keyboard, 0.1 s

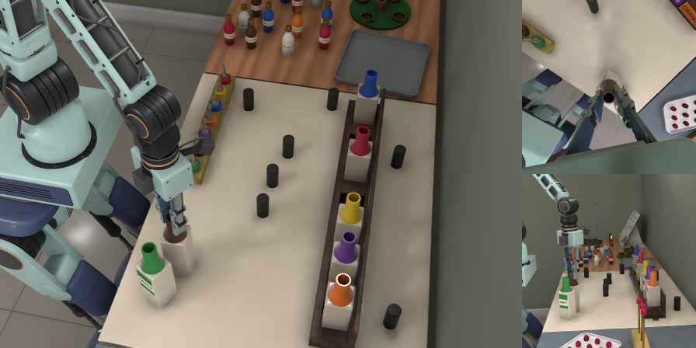R -168 956 674, 0 100 0, 66 1 -75, 26. Base. Camera 1903, 0 77 63, 100 0 0

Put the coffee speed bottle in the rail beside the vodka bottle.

> r6 x25
